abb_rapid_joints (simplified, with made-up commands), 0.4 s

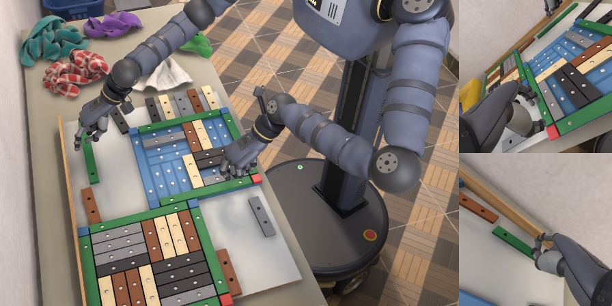R joints 34 26 -37 74 13 -63 46, 649 -261 789, 0 0 -100, 96 -28 0, 0, tips 33 78 94, 29 110 121, 5 40 64, -10 37 59, -22 38 55. L joints 53 37 -96 120 17 -73 80, 403 65 810, -7 1 -100, -96 26 7, 37, tips 15 -21 124, 24 -72 126, 6 -73 126, -10 -41 66, -22 -39 60. Torso joints 735. Base. Camera 909 758 1810, -38 -56 -74, -83 56 0
T_ROB_R: MoveAbsJ [34.3,25.6,-36.9,73.6,12.8,-63.2,45.9], v10, fine, tool0;
T_ROB_R: g_MoveTo 0.0;
T_ROB_R: Set_thumb [32.7,78.1,94.3];
T_ROB_R: Set_index [28.9,110.0,121.2];
T_ROB_R: Set_middle [5.4,40.2,64.3];
T_ROB_R: Set_ring [-9.6,37.2,58.8];
T_ROB_R: Set_little [-22.0,37.8,54.6];
T_ROB_L: MoveAbsJ [53.4,37.2,-96.1,119.9,17.3,-73.0,79.9], v10, fine, tool0;
T_ROB_L: g_MoveTo 36.5;
T_ROB_L: Set_thumb [15.0,-21.0,124.3];
T_ROB_L: Set_index [23.7,-72.2,125.5];
T_ROB_L: Set_middle [6.1,-72.7,125.6];
T_ROB_L: Set_ring [-10.3,-40.5,66.4];
T_ROB_L: Set_little [-21.6,-39.3,59.6];
Set_torso [735.2];
Set_base [0.0,0.0,0.0];

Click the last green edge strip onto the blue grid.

T_ROB_R: MoveAbsJ [34.3,25.6,-36.9,73.5,12.8,-63.2,45.9], v10, fine, tool0;
T_ROB_R: Set_thumb [32.8,78.1,94.3];
T_ROB_R: Set_index [28.8,110.0,121.3];
T_ROB_R: Set_middle [5.2,39.4,64.5];
T_ROB_R: Set_ring [-9.5,37.2,59.6];
T_ROB_R: Set_little [-21.8,37.8,54.6];
T_ROB_L: MoveAbsJ [53.5,52.2,-97.2,121.4,15.3,-59.9,76.6], v300, fine, tool0;
T_ROB_L: g_MoveTo 36.3;
T_ROB_L: Set_thumb [15.1,-21.1,124.3];
T_ROB_L: Set_index [23.7,-72.1,125.5];
T_ROB_L: Set_middle [5.9,-72.8,125.4];
T_ROB_L: Set_ring [-10.3,-40.5,66.5];
T_ROB_L: Set_little [-20.9,-39.5,59.0];
